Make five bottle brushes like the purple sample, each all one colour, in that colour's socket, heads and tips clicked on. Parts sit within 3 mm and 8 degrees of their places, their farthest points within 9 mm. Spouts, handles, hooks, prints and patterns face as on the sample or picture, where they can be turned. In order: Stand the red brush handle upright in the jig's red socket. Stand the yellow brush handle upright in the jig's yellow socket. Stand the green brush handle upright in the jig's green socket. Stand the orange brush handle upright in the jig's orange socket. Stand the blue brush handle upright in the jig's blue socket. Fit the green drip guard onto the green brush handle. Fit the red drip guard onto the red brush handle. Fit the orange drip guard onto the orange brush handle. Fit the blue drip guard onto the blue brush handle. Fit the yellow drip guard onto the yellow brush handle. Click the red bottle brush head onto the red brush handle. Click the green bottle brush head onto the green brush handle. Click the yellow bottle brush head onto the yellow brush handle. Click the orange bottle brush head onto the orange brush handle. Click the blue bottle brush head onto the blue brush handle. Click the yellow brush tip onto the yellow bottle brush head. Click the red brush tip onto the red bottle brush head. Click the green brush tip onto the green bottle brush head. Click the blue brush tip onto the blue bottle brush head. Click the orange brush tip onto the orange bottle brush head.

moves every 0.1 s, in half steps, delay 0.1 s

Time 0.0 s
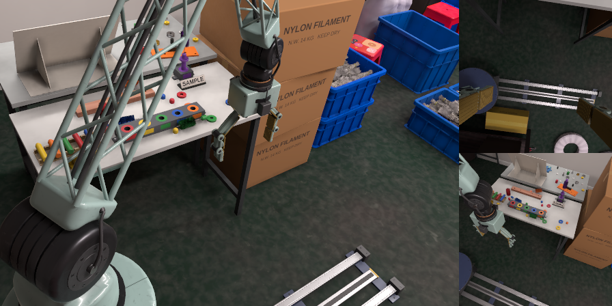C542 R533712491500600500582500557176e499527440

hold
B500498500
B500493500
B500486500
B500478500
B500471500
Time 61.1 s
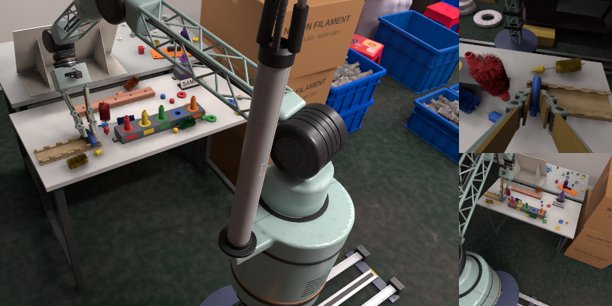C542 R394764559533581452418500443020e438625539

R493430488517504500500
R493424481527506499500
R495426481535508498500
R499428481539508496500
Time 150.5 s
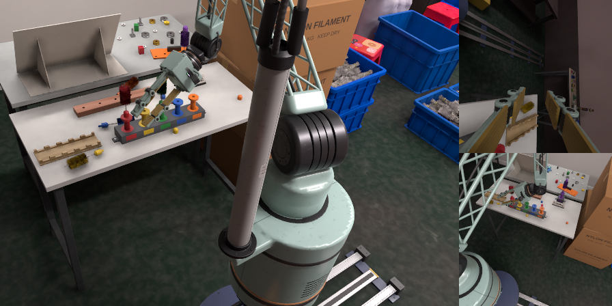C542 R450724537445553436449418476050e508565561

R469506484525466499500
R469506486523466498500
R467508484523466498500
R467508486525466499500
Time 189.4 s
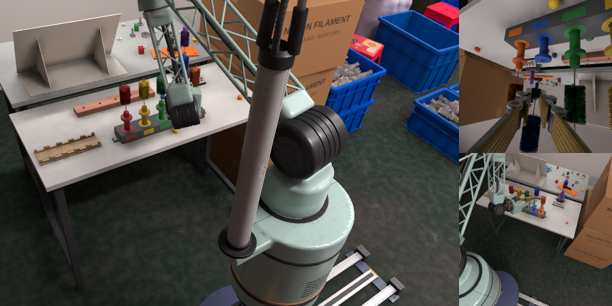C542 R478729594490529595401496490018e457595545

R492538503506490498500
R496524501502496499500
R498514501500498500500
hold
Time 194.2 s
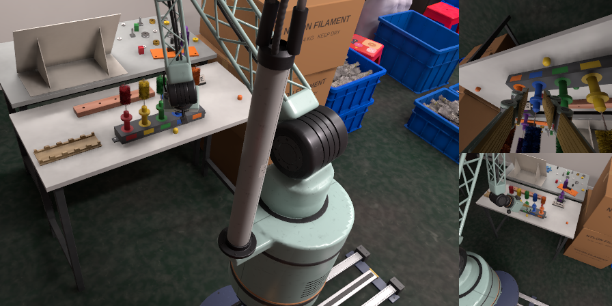C542 R479745581496572569400504491035e467570538

R496514482454502498500
R495516487455502499500
R492518490456502501500
R490518495458502502500
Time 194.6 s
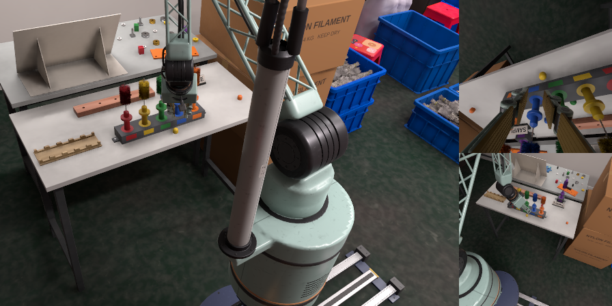C542 R478749578499589546400503492035e479557536

R489516500465500502500
R491516503473498501500
R491516503480498503500
R492512503
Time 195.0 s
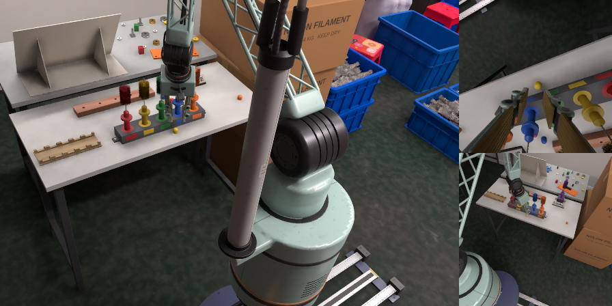C542 R476752577499597526400502492035e487554540

R495510504494500502500
R495506504
hold
hold
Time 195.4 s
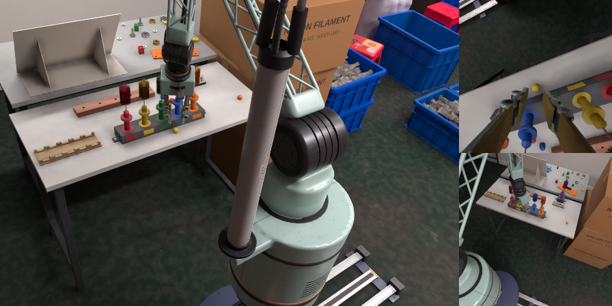C542 R475754578499598522400500492035e488556542

hold
hold
R500526500
R501552502
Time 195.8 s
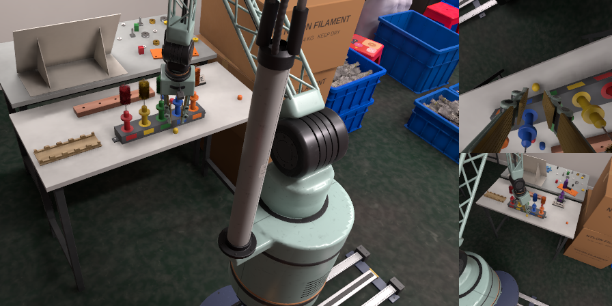C542 R475754578498597522400500492035e488555542

R499568503
R500560500
R499542498
R500524500
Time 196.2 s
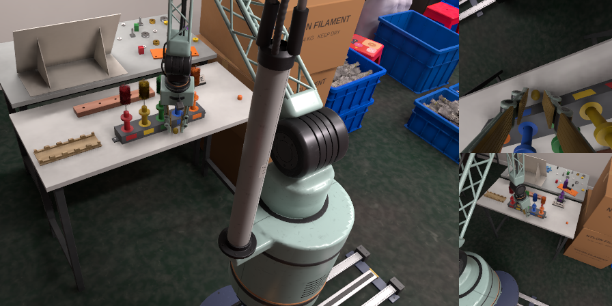C542 R475767578498598522400500492035e484566548

hold
hold
hold
hold
R500500500500500500464
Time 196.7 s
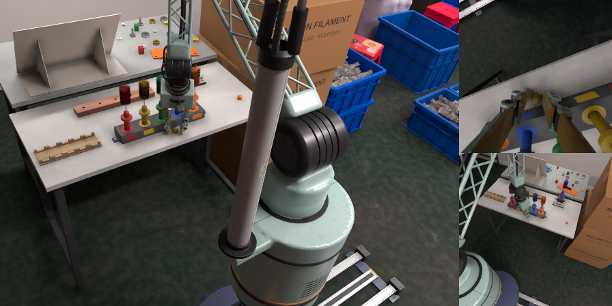C542 R475769578498597522400500492035e483569550

hold
hold
hold
hold
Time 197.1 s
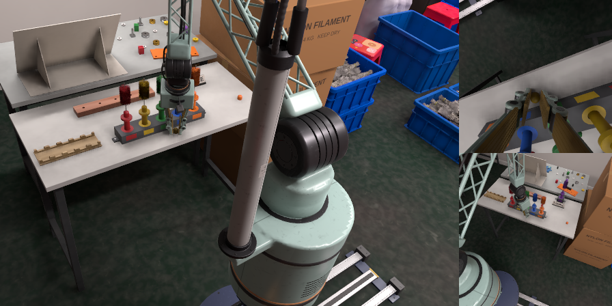C542 R475769578498597522400500492022e483569550

hold
hold
hold
hold
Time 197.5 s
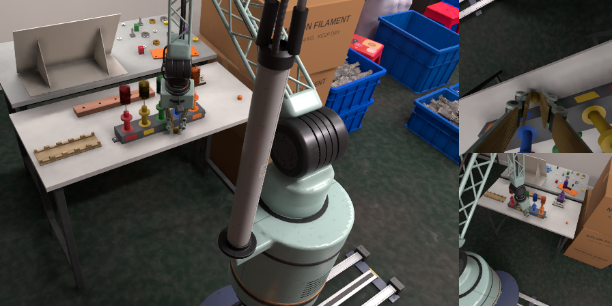C542 R475769578498597522400500492021e483569550

hold
R500482500
R499460498500502500500
R501436491504506499500
R503428484508512497500
R501422478511520494500
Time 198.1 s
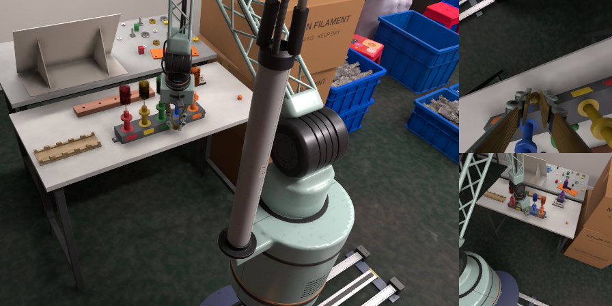C542 R475761578498597523400500493021e485562546

R497420475514526493500
R493418475514530493500
R492416477514532493500
R488414483513532495500
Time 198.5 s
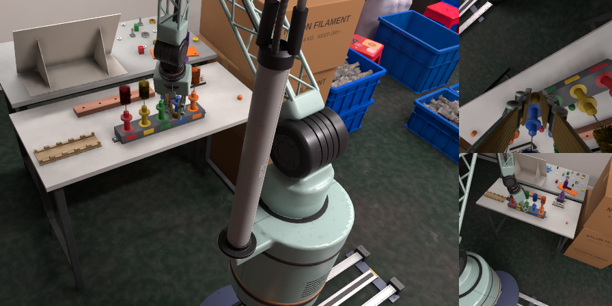C542 R474744573505595532401502510021e483548531

R481418490509530497500
R479418495508528499500
R477420500504528501500
R473422501503526501500
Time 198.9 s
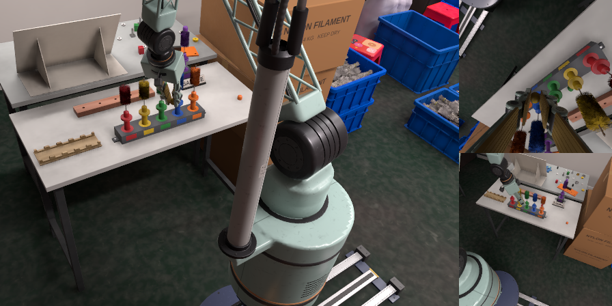C542 R471727571513592537405502531021e483536515

R468426505499526503500
R466430506498524505500
R460430508495524508500
R451432512493524509500
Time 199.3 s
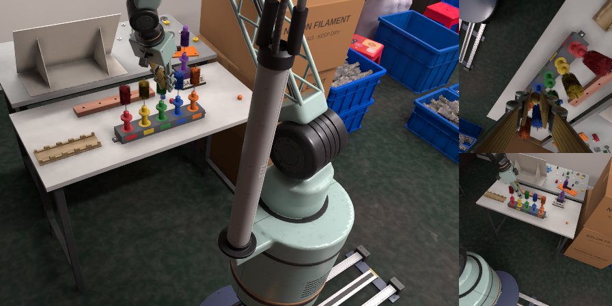C542 R465711571518592534412499548021e488527506

R442436515488526509500
R432456518486526509500
R425478521486524509500
R433504520488520509500
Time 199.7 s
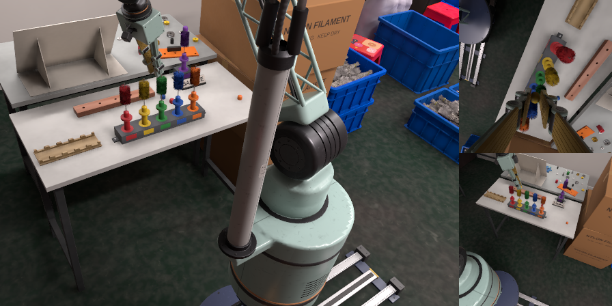C542 R454698574518595524422498563021e490524503

R450522514492514507500
R474526510496506506500
R491520505
R499510503
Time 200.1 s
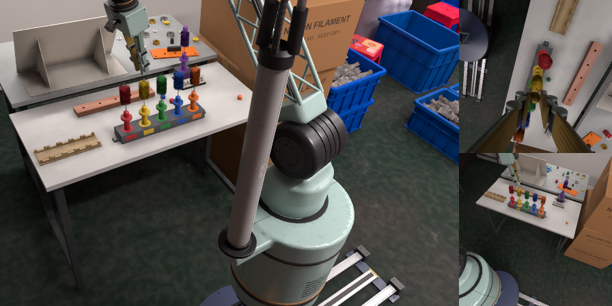C542 R443701577517597516430501571021e485530508

hold
R500502500500502500500
hold
hold
